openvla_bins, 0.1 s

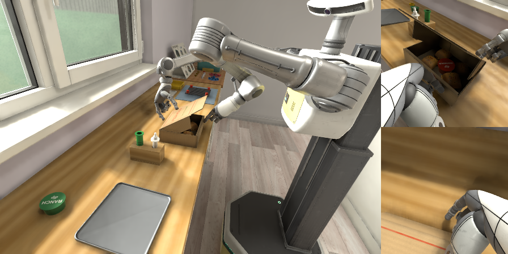R -106 -71 955, 49 85 -18, -72 51 46, 52, tips 11 5 133, 16 99 135, 7 47 80, -11 44 71. L 106 -54 948, -35 34 87, 70 -52 49, 52, tips 11 -4 134, 17 -99 135, 6 -47 81, -11 -43 71. Base. Camera 468, 7 -87 -48

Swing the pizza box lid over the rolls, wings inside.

132 125 126 129 125 131 128 128 128 128 128 128 128 128 128 128 128 128 128 128 128 128 128 128 128 130 128 128 128 128 128 128 128 128 128 128 128 128 128 128 128
